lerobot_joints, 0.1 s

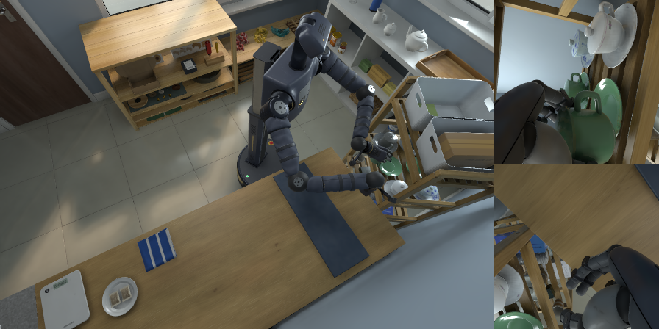R joints 62 37 -55 80 -102 83 -35, 639 -158 118, 32 80 -50, -18 -47 -87, 24, tips 15 27 125, 24 66 125, 6 67 125, -10 40 66, -21 39 59. L joints 70 8 -92 82 14 -100 60, 612 54 62, 18 60 -78, -98 8 -17, 65, tips 15 -9 125, 21 -89 128, 4 -89 126, -13 -89 122, -28 -90 109. Torso joints 716. Base. Camera 341 -878 1201, -24 39 -89, 84 55 1
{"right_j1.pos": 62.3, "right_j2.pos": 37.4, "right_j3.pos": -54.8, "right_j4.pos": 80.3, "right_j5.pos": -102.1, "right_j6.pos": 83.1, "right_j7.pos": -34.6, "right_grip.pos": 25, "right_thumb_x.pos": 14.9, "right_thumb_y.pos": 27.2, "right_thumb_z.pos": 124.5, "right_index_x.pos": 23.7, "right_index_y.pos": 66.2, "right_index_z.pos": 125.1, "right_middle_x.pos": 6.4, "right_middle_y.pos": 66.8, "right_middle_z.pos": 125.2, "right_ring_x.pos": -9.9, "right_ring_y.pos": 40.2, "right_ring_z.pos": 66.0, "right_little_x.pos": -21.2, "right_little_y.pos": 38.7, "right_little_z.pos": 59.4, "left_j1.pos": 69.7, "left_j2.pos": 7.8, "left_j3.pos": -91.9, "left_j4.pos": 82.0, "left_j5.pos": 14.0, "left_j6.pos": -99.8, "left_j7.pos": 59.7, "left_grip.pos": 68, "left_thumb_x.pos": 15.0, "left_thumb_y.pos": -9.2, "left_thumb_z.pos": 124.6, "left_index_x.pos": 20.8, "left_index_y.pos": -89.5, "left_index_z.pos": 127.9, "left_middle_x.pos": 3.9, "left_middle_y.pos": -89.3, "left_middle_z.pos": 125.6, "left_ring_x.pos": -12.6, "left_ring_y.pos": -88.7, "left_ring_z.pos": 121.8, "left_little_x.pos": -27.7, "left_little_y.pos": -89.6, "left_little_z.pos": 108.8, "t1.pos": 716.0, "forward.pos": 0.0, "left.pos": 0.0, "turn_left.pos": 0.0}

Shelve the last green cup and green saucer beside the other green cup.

{"right_j1.pos": 62.3, "right_j2.pos": 37.4, "right_j3.pos": -54.8, "right_j4.pos": 80.2, "right_j5.pos": -102.1, "right_j6.pos": 83.1, "right_j7.pos": -34.6, "right_grip.pos": 25, "right_thumb_x.pos": 14.8, "right_thumb_y.pos": 28.2, "right_thumb_z.pos": 123.8, "right_index_x.pos": 23.7, "right_index_y.pos": 66.0, "right_index_z.pos": 125.1, "right_middle_x.pos": 6.6, "right_middle_y.pos": 66.8, "right_middle_z.pos": 125.8, "right_ring_x.pos": -9.9, "right_ring_y.pos": 40.1, "right_ring_z.pos": 65.5, "right_little_x.pos": -20.7, "right_little_y.pos": 38.8, "right_little_z.pos": 59.5, "left_j1.pos": 69.0, "left_j2.pos": 7.9, "left_j3.pos": -92.0, "left_j4.pos": 76.6, "left_j5.pos": 13.2, "left_j6.pos": -94.5, "left_j7.pos": 58.7, "left_grip.pos": 52, "left_thumb_x.pos": 12.5, "left_thumb_y.pos": -28.2, "left_thumb_z.pos": 122.6, "left_index_x.pos": 20.6, "left_index_y.pos": -88.3, "left_index_z.pos": 128.0, "left_middle_x.pos": 5.1, "left_middle_y.pos": -75.4, "left_middle_z.pos": 124.2, "left_ring_x.pos": -12.2, "left_ring_y.pos": -86.5, "left_ring_z.pos": 121.8, "left_little_x.pos": -27.7, "left_little_y.pos": -90.4, "left_little_z.pos": 109.2, "t1.pos": 716.0, "forward.pos": 0.1, "left.pos": 0.0, "turn_left.pos": 0.0}
